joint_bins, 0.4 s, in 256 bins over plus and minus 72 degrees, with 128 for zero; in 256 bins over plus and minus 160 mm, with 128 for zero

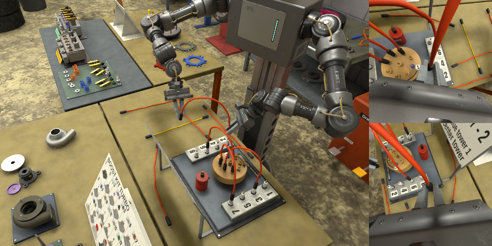R joints 69 35 -87 105 -46 -20 79, 547 -82 1056, 31 53 -79, 90 -43 6, 15. L joints 50 41 -80 128 -49 -53 99, 435 118 1018, 47 -40 -79, -68 -73 -3, 15. Torso joints 932. Base. Camera 1221 587 1876, -53 -51 -68, -70 71 2

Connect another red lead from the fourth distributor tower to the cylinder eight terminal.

113 115 126 120 146 108 129 0 119 144 133 119 155 140 104 0 127 128 128 128
